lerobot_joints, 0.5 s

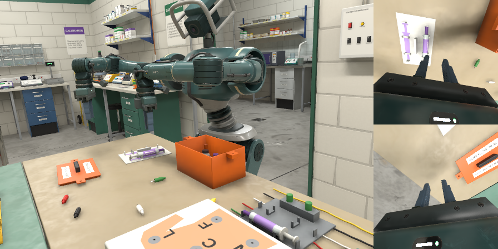R joints 108 53 -103 96 -79 91 -98, 479 -283 167, -1 0 -100, 65 76 -1, 30. L joints 95 14 -89 106 94 -91 70, 371 -12 131, 2 1 -100, 37 93 1, 33. Torso joints 386. Base. Camera 971 850 383, -66 -71 -24, -72 69 -7
{"right_j1.pos": 108.2, "right_j2.pos": 53.4, "right_j3.pos": -103.1, "right_j4.pos": 96.0, "right_j5.pos": -79.1, "right_j6.pos": 90.9, "right_j7.pos": -98.0, "right_grip.pos": 27, "left_j1.pos": 94.5, "left_j2.pos": 14.4, "left_j3.pos": -89.5, "left_j4.pos": 105.6, "left_j5.pos": 93.8, "left_j6.pos": -90.8, "left_j7.pos": 69.7, "left_grip.pos": 30, "t1.pos": 385.6, "forward.pos": 0.0, "left.pos": 0.0, "turn_left.pos": 0.0}

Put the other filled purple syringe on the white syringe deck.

{"right_j1.pos": 108.2, "right_j2.pos": 53.4, "right_j3.pos": -103.0, "right_j4.pos": 96.0, "right_j5.pos": -79.1, "right_j6.pos": 91.0, "right_j7.pos": -98.0, "right_grip.pos": 27, "left_j1.pos": 94.9, "left_j2.pos": 36.1, "left_j3.pos": -89.1, "left_j4.pos": 113.9, "left_j5.pos": 94.4, "left_j6.pos": -92.2, "left_j7.pos": 40.5, "left_grip.pos": 30, "t1.pos": 385.1, "forward.pos": 0.0, "left.pos": 0.0, "turn_left.pos": 0.0}
